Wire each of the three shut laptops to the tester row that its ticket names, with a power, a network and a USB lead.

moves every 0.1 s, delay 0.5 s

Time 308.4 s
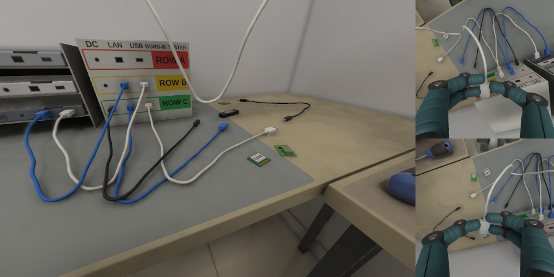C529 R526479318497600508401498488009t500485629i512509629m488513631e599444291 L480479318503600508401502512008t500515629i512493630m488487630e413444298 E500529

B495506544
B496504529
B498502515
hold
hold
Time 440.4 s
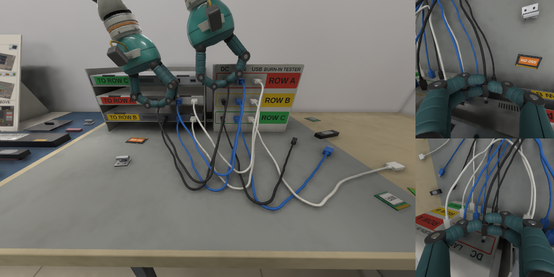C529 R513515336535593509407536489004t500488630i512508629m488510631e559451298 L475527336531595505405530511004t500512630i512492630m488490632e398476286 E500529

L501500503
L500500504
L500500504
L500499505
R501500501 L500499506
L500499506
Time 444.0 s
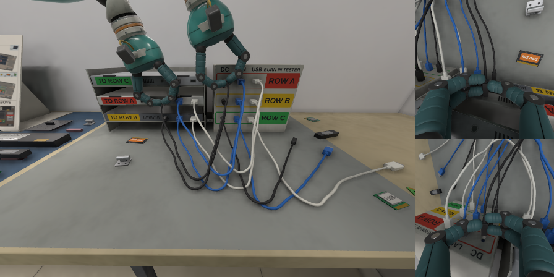C529 R513515336535593509407536489004t500488630i512508629m488510631e559451299 L475527340530595503405530505003t500512630i512493630m488491632e402477289 E500529

hold
L499498510
L499499509
L500500509
L501500508
hold
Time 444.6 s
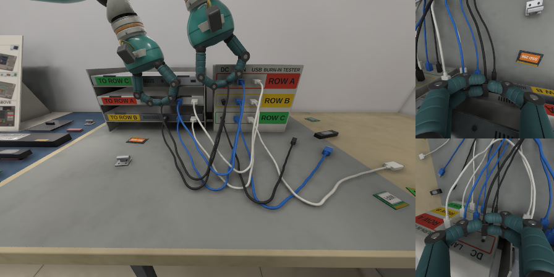C529 R513515336535593509407536489004t500488630i512508629m488510631e559451299 L475527340530595503405530505003t500513630i512493630m488491632e402477289 E500529

hold
L502500509
L502500510
hold
L501500510
hold
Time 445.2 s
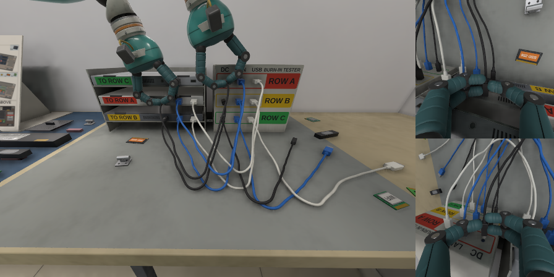C529 R513515336535593509407536489004t500488630i512508629m488510631e559451299 L475527341530595503405530505003t500513630i512493630m488491632e402477289 E500529

hold
R500501503501502500500 L501500506t500480485i500513491m500518488e501496500
R500501505502503501500 L501501502t500490492i500504496m500508494
R500501506501502501500 Lt500501498i500494500m500496498
R501502505 L502501502t500506500i500490501m500492499
R500500504 Lt500506500i500489502m500491499
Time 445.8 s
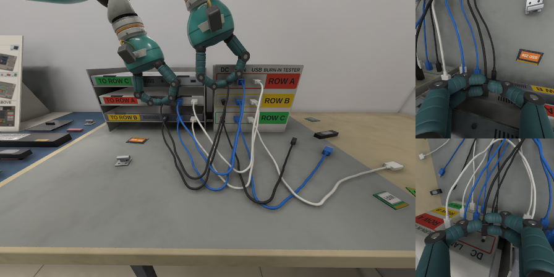C529 R513515336535593509407536489004t500488630i512508629m488510631e559451299 L475527341530595503405530505003t500513630i512493630m488491632e402477289 E500529

R500499505 Lt500506500
R500499505 Li500497501m500497500
R500499505 L499500500t500501500
R500499505 Lt500499500m500501500
hold
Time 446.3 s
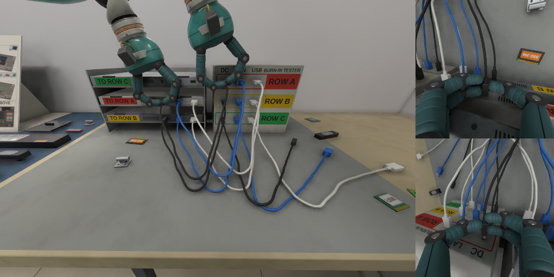C529 R513516338534593510407535492004t500488630i512508629m488510631e559451298 L475528341530595504405530505015t500517630i512485630m488485630e402476288 E500529

hold
hold
hold
L499501501
hold
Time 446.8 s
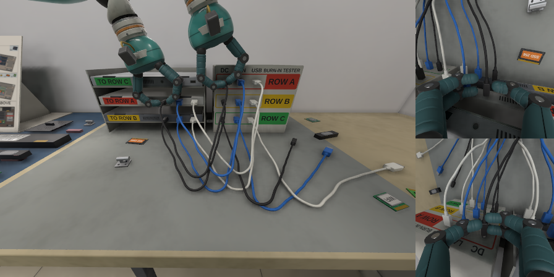C529 R513516339534593509407535492004t500488630i512508629m488510631e558452298 L475527341530595504405530505019t500519629i512482631m488483630e402476288 E500529

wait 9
Rt500519486i500487492m500483489
R499500503t500520485i500485491m500481488
R499500504
R499499505t500521484
R500499507
R500499508
hold
hold
hold
R499499506
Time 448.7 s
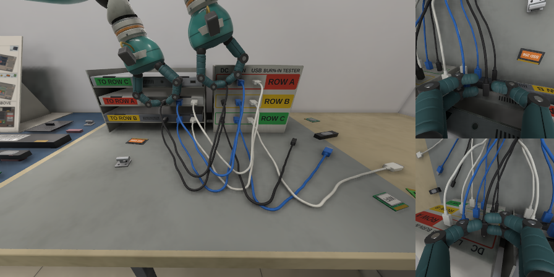C529 R513516339534593509407535492004t500488630i512508629m488510631e558452299 L475527341530595504405530505019t500519629i512482631m488483630e402476289 E500529

R499500508
R500500510
R500501511
hold
R500500510501500500500
R500499510
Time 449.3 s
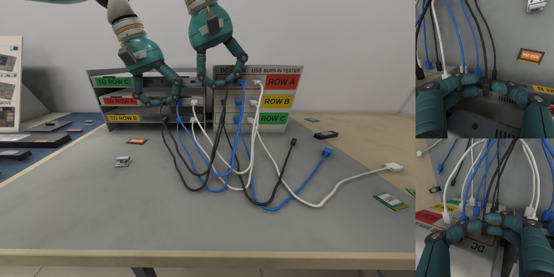C529 R513516341534593509407535492004t500488630i512508629m488510631e557452299 L475527341530595504405530505019t500519629i512482631m488483630e402476289 E500529

hold
R501498510
hold
R501499510
hold
R501500510
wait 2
R501500511
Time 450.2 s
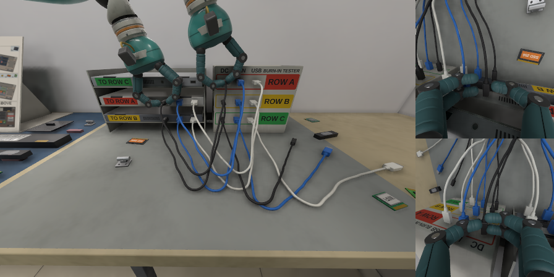C529 R513516341535593509407535493004t500488630i512508629m488509632e557452299 L475527341530595504405530505019t500519629i512482631m488483630e402476289 E500529

hold
R501500512
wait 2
R501501507t500519485i500487492m500483489
R501502504t500510492i500495497m500492494
R501502503t500498498i500505500m500504498
Rt500494500i500509502m500508499
R500501504t500493500i500510503m500509500
R499499501i500508502
R498494498t500498500i500503500m500503500 L498494499
R496489497 L496488498
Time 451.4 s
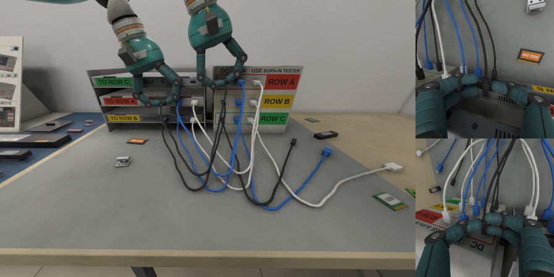C529 R513516341535593510407535493004t500488630i512508629m488509631e557452299 L475527341530595504405530505019t500519629i512482631m488483630e402476289 E500529

R496486495t500501500i500499500m500499500e497489498 L496484496
R497484492 L498481493
R503479483 L501471486
R510475475500502502500 L501463479
R524478472500506506500 L494463475500500502500
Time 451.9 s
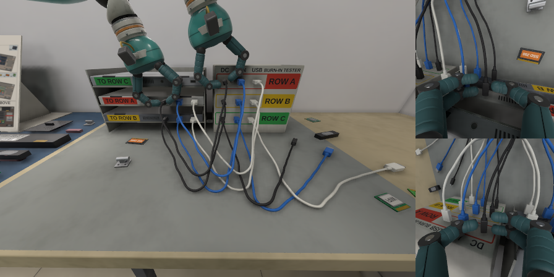C529 R513515341534593510407535493020t500481629i512518631m488518631e557452298 L475527341530595504405530505019t500519629i512482631m488483630e402476288 E500529

R536484474499509510500 L482469475500500503500
R545491477499512512500e567492485 L468478475500501505500
R549494478500513514500 L458484476500501506500e471482474
R550495478501514514500 L452487476500501507500e470481469
R548494479502513514500 L452486477501502507500
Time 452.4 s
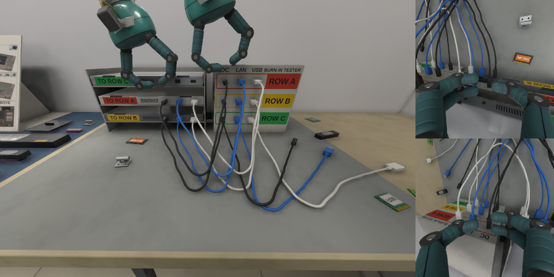C529 R513505334534594510406534494019t500482629i512517631m488517631e561445297 L474514335530595504405530505019t500519629i512482631m488483630e398470286 E500529

R539498483502511511500 L452488477501502507500
R527498489501507507500 L453487477501501507500
R514498495500504503500 L452487477501501507500
R505500498500501501500 L451488477501501507500
R500501500500500500500 L452488477501501507500
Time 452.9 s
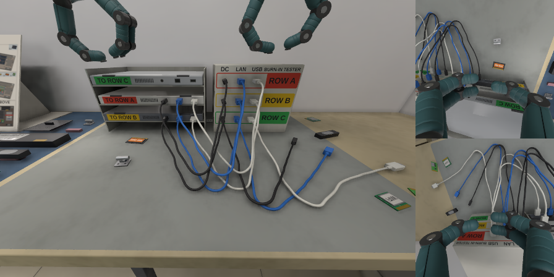C529 R535499321513599506402512514019t500482629i512517631m488517631e596441287 L456502322521598506402521506019t500519629i512482631m488483630e385460275 E500529

L455488478501501506500
L463489482500501505500
L473492487500501504500
R500500500 L486497494
hold
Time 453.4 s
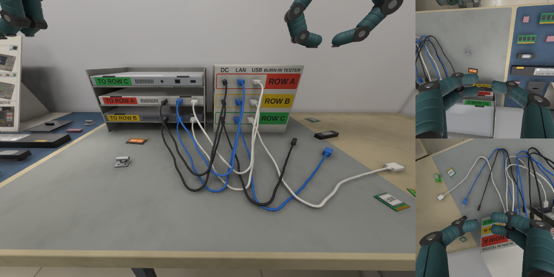C529 R548498316502600508403500525018t500482629i512517631m488517631e613442275 L430495310509599509401508509019t500519629i512482631m488483630e372452254 E500529

L500500500
hold
hold
hold
hold
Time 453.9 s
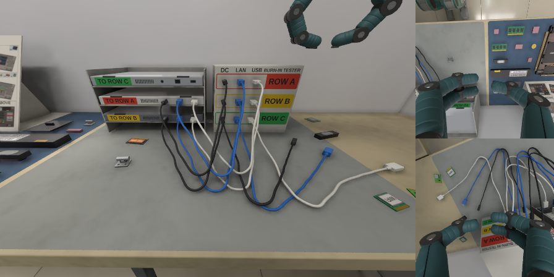C529 R548498316502600508403500525018t500482629i512517631m488517631e613442276 L413491301501600510401500511019t500519629i512482631m488483630e367446237 E500529

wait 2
R505517507500504500500t500498500i500502500m500502500
R511535514500507501500
R514544517499508501500
R514543517500509500500
R512542515500509500500
R511541515501508500500e499516505
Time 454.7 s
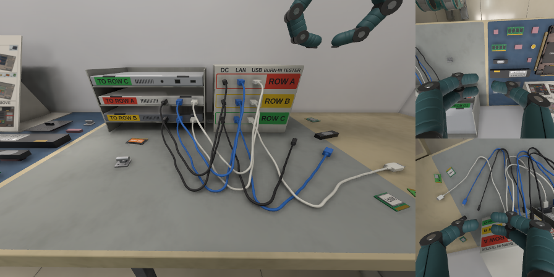C529 R548499316502600508403500526019t500482629i512517631m488517631e613442276 L413490301501600510401500510019t500519629i512482631m488483630e367446237 E500529

R510542513501506500500e500516504
R509542511500504500500e498516505
R506533507500502500500e498515504
R503522504
R501512501
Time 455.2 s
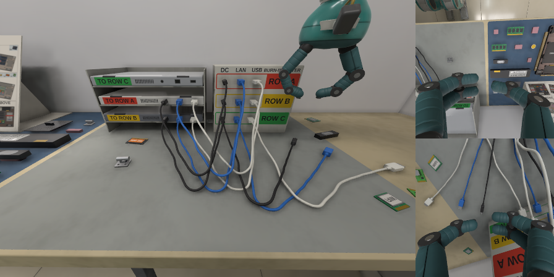C529 R555522325502600506409499541022t500480629i512519631m488519631e614452278 L413490301501600510401500510019t500519629i512482631m488483630e367446237 E500529

hold
hold
hold
R500508499
R500515498
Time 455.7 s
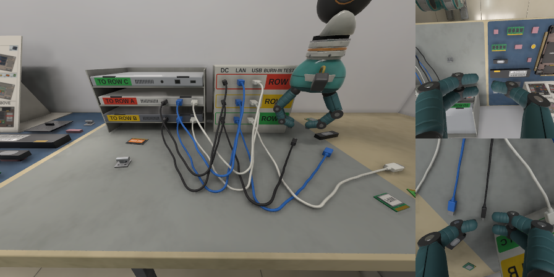C529 R558539329503600506411500546022t500480629i512519631m488519631e613460280 L413491301501600510401500510019t500519629i512482631m488483630e367446237 E500529

R500518498
R500515499
R500513499
R500512499
R500511500
R500509500
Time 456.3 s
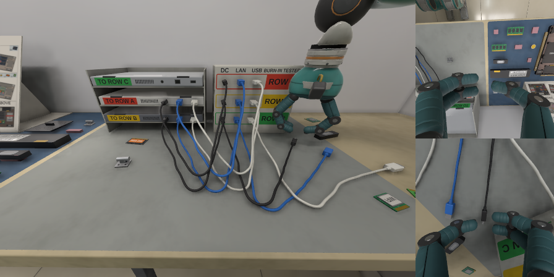C529 R558543329503600507411499546022t500480629i512519631m488519631e613462281 L413491301501600510401500510019t500519629i512482631m488483630e367446237 E500529

R500507500
R500505500
R500503500
hold
hold
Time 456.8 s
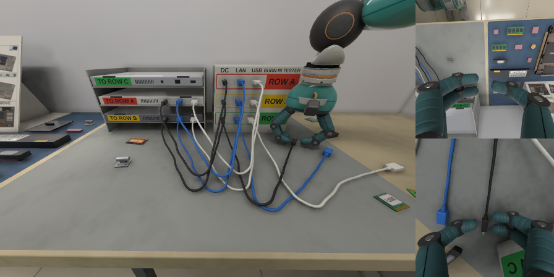C529 R558550329503600507411499546022t500480629i512519631m488519631e612466281 L413491301501600510401500510019t500519629i512482631m488483630e367446237 E500529

Rt500506500i500496501m500495500
hold
Rm500495500
Rt500503501i500496501m500495500
Ri500496501m500495500
Rt500502500m500495500
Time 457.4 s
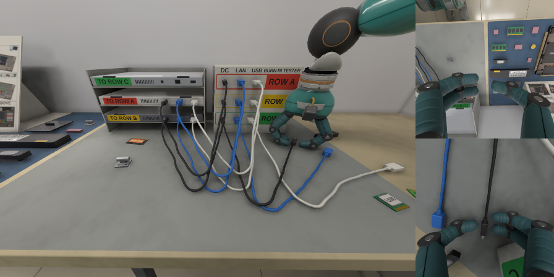C529 R558552329503600507411499546022t500480629i512518630m488519631e612467282 L413491301501600510401500510019t500519629i512482631m488483630e367446237 E500529

Rt500503500i500496501m500495500
Rt500498500i500496501m500499500
Ri500496501
Rt500502499i500499500m500497499
Rt500507497i500497498m500494497
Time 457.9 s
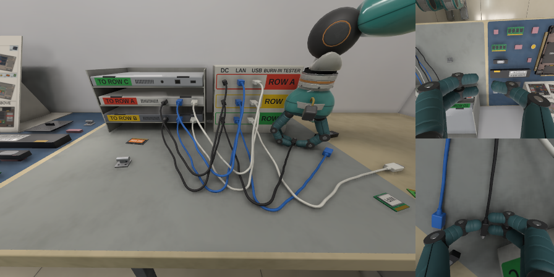C529 R558552329503600507411499546009t500486629i512513630m488512631e612467282 L413491301501600510401500510019t500519629i512482631m488483630e367446237 E500529

Rt500510495i500495497m500492495
Rt500510495i500494497m500491495
hold
hold
R501495500
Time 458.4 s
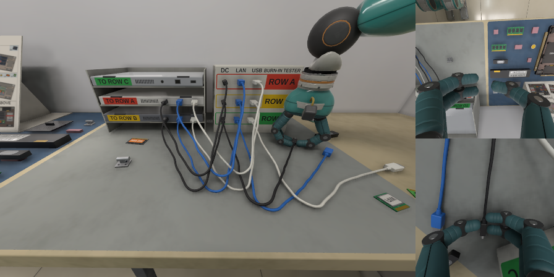C529 R558551329503600507411499546007t500486629i512510630m488510631e612467282 L413491301501600510401500510019t500519629i512482631m488483630e368446237 E500529

R501488499
R500481498
R499477496e504485496
R498470491500498501500e505480494
R497464486499496500500
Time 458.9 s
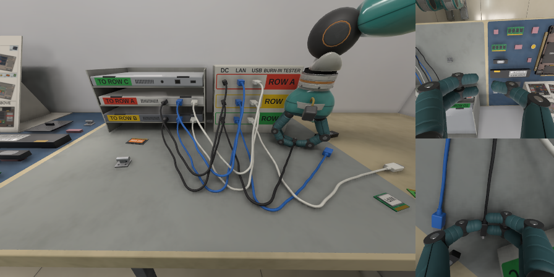C529 R558552329503600507411499546005t500487629i512509629m488509631e612467282 L413491301501600510401500510019t500519629i512482631m488483630e367446237 E500529

R494461483500495500500
R489461482500494500500
R484463482499493500500
R480465482499491500500
R478465482500491500500
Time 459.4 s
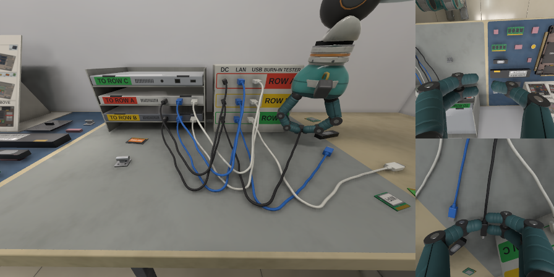C529 R558539326502600507410499544005t500487629i512509629m488510631e614460279 L413490301501600510401500510019t500519629i512482631m488483630e367446237 E500529

R477467482500491500500
R472471484499490500500e485484508
R467477487499489500500
R461482490500488500500 L500500500
R459486492500487500500
